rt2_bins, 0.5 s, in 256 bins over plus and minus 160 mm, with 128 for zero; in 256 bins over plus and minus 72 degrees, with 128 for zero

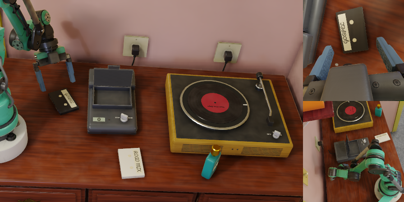R 209 73 806, -3 -50 -86, -99 12 -3, 76. Camera -224 -772 1658, 50 53 -69, 79 -60 11

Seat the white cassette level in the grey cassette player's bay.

0 127 66 164 130 129 120 2
